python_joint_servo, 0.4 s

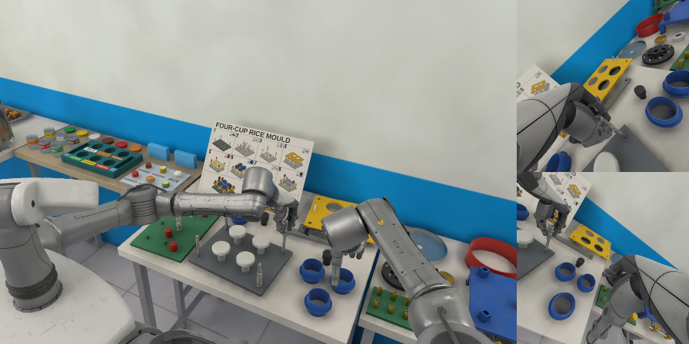R joints 78 88 -69 111 -103 62 -133, 591 -330 190, 0 0 -100, 100 0 0, 104, tips 9 -10 133, 25 112 135, 7 113 135, -11 113 131. L joints 73 16 -58 85 40 -83 60, 723 -107 126, 0 0 -100, -97 26 0, 7, tips 17 -38 134, 26 -62 135, 6 -60 135, -11 -46 60. Torso joints 664. Base. Camera -129 -496 893, 74 43 -52, 51 -86 3
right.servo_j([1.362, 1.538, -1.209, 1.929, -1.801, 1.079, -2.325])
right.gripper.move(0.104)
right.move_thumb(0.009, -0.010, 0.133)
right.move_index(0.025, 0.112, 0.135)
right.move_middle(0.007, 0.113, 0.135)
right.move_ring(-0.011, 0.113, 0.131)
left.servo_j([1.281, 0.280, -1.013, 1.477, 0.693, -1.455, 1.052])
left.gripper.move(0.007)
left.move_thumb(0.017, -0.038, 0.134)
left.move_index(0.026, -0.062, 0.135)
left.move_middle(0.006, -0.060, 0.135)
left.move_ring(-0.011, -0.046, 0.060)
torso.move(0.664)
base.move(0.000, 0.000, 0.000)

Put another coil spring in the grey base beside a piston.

left.servo_j([1.208, 0.266, -1.083, 1.442, 0.628, -1.366, 1.074])
left.gripper.move(0.000)
left.move_thumb(0.015, -0.045, 0.132)
left.move_index(0.025, -0.059, 0.134)
left.move_middle(0.006, -0.057, 0.134)
left.move_ring(-0.011, -0.045, 0.061)
